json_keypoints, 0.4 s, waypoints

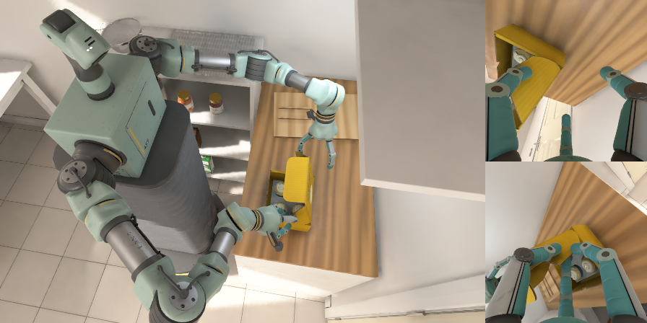R 558 -136 176, 68 31 -66, -70 1 -71, 17, tips 0 -17 146, 14 9 145, -14 8 145. L 640 124 189, 10 -31 -95, 51 83 -22, 115, tips 0 66 147, 57 -33 147, -57 -33 147. Base. Camera 477 -448 1099, -10 48 -87, 99 17 -2
{"right": {"points": [476.3, -173.9, 255.9, 570.7, -136.5, 189.3, 544.7, -136.1, 163.0], "thumb": [0.0, -17.0, 145.8], "index": [14.3, 8.5, 145.4], "middle": [-13.6, 7.7, 145.3]}, "left": {"points": [628.6, 160.3, 302.8, 674.6, 180.1, 174.5, 606.0, 67.0, 203.9], "thumb": [0.0, 65.8, 146.8], "index": [57.3, -32.8, 146.8], "middle": [-56.7, -32.6, 146.8]}, "base": [0.0, 0.0, 0.000]}

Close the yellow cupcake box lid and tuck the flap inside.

{"right": {"points": [479.2, -171.1, 251.7, 574.8, -133.8, 186.3, 546.6, -133.3, 157.7], "thumb": [0.0, -18.5, 147.0], "index": [16.0, 8.8, 146.5], "middle": [-16.0, 8.7, 146.4]}, "left": {"points": [626.7, 157.5, 302.2, 672.7, 177.4, 173.7, 603.9, 64.0, 203.4], "thumb": [0.0, 65.7, 146.8], "index": [57.3, -33.4, 146.7], "middle": [-56.9, -32.6, 146.8]}, "base": [-0.1, -0.1, 0.000]}
